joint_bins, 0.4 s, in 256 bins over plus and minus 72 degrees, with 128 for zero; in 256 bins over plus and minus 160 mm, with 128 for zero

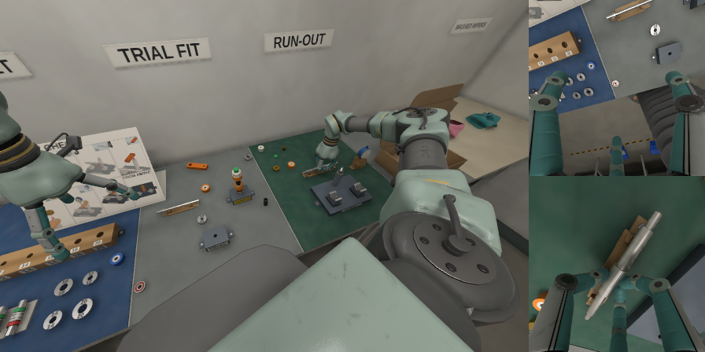R joints 85 71 -113 69 -102 76 -13, 438 -602 26, 0 0 -100, -98 21 0, 12, tips 0 -22 146, 5 9 140, -6 9 140. L joints 107 36 -90 108 -113 117 -57, 456 150 291, 0 1 -100, 0 -100 -1, 142, tips 0 82 147, 71 -41 147, -71 -41 147. Torso joints 360. Base. Camera 93 -47 614, 57 -38 -73, -55 -83 0

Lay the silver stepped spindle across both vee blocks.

145 136 128 140 116 146 127 34 128 129 128 128 128 128 128 128 128 128 128 128 128 128 128 128 255 128 128 128 128 128 128 128 128 128 128 128 128 128
